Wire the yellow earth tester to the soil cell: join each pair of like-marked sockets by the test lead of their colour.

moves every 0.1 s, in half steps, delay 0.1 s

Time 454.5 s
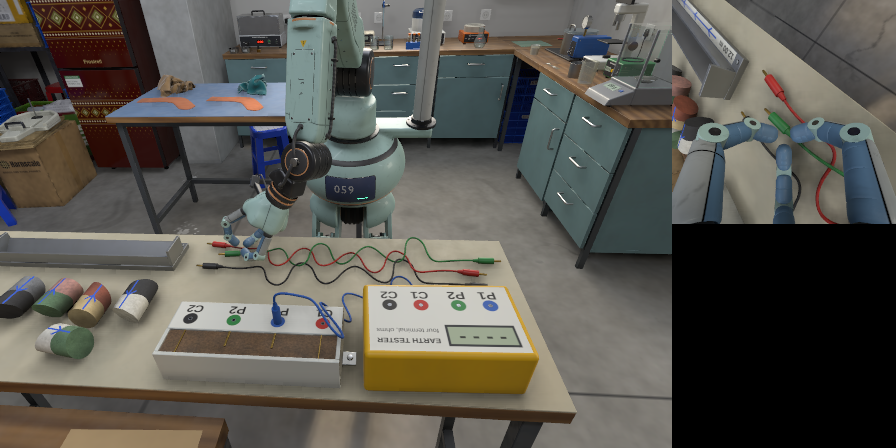C534 R448623413439579498579561503017t500484632i514508632m486508633e495495451

R494512499
R497504499
Rm499501500
hold
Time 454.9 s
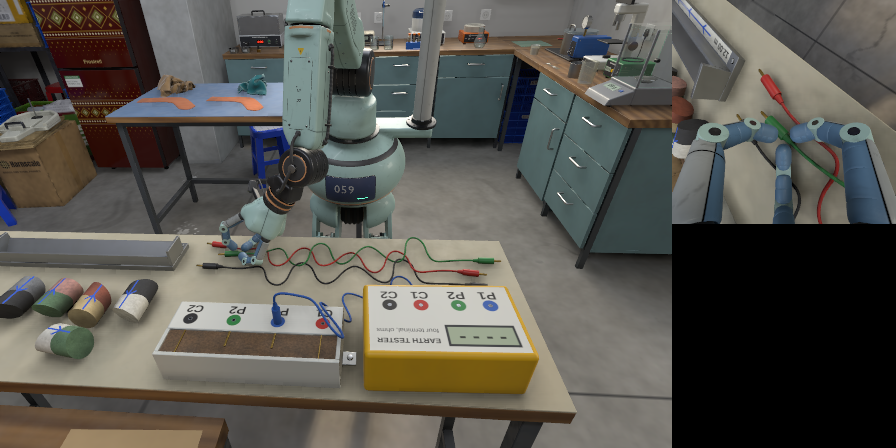C534 R447625413439579498579561503016t500484632i514508632m486507632e494497449

Rt500505500i496498501m504498500
hold
Rt500505500i496498500
Rt500504500i495498500m505498500
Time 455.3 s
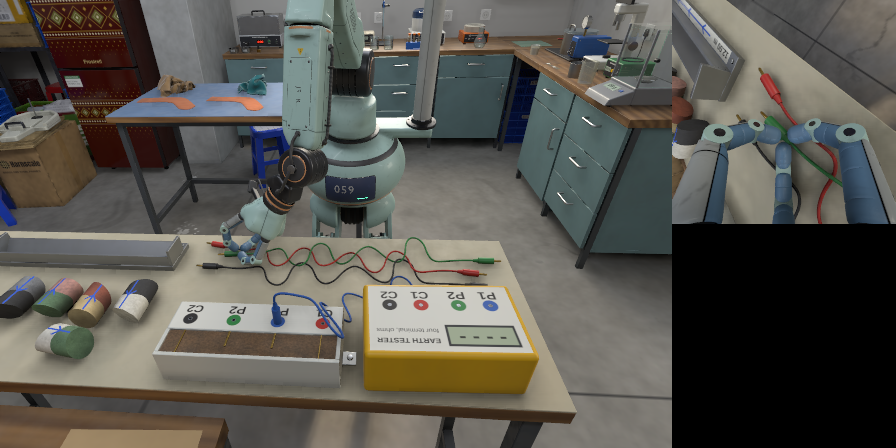C534 R447626413439579498579561503009t500488632i511506633m489506633e494497449

R500502500t500499500i495498500m501500500
Ri498499500
Rt500503498i497499497m504498497
Rt500505498i496498496m506498496
